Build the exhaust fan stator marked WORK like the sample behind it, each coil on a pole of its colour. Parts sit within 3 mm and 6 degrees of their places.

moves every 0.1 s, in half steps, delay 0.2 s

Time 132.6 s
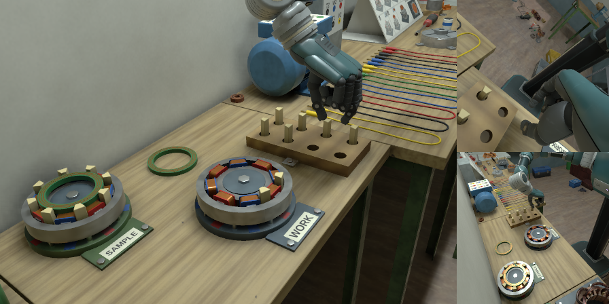C532 R543579403501600500586499448012t515528624i515566626m506543574r490541565l478539559e595514428

R528536526503508500500e528514503
R511520507502504499500e508506501
R503508500
hold
hold
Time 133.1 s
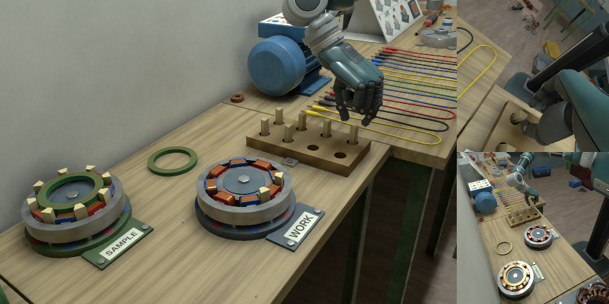C532 R554587414501600501579500439012t515528624i515566626m506543574r490541565l478539559e608518430

hold
R500502497
R499508496501498502500t500502500i500496500
R499516496t500504500i500494500
R499518496500496500500t500504500i501494500
R500516497t500504500i501493500
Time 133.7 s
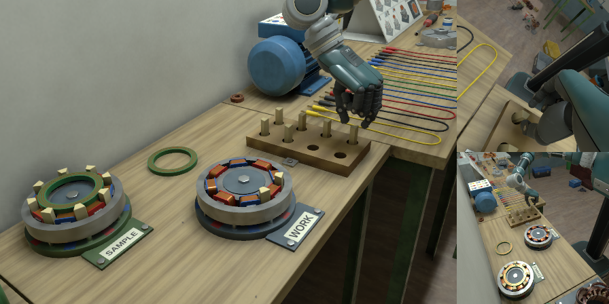C532 R554589414500600501579500439010t515529624i515565626m506543574r490541565l478539559e608519430

R500512497502498499500t500504500i501494500
R500506497i501494500
Rt500501500i500497499
Rt501504498i501493497m500500499l501500499
Rt501509497i502490496m500500497r500500497l501500497
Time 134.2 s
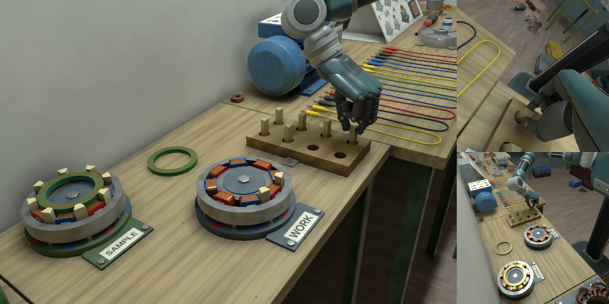C532 R554592414501600501580500441002t515533625i516557627m506544574r490541565l478539559e607520430

Rt501512496i502489496
R500494497m500500497r500500497
R500484497m500500497r500500497l501501498
R500462497m500500497l501501498e507484499
R500432497m500500497r500500497l501501498e509472498
